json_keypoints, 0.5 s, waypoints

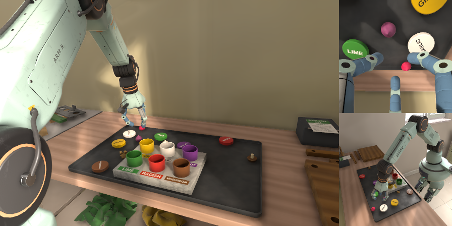R 595 162 919, 23 0 -97, 48 87 11, 46, tips 0 -31 147, 27 15 147, -27 16 147. Base. Camera -128 -295 1267, 86 37 -35, 38 -92 -5
{"arm": {"points": [567.6, 161.6, 1035.9, 579.0, 132.7, 915.3, 611.0, 190.4, 922.8], "thumb": [0.0, -31.2, 146.9], "index": [26.9, 15.3, 146.6], "middle": [-27.2, 15.5, 146.7]}, "base": [0.0, 0.0, 0.000]}

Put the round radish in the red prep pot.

{"arm": {"points": [622.1, 190.8, 1017.4, 642.1, 162.4, 897.9, 673.6, 220.2, 907.9], "thumb": [0.0, -31.5, 146.9], "index": [27.1, 15.7, 146.5], "middle": [-27.3, 15.4, 146.7]}, "base": [0.1, 0.0, 0.000]}
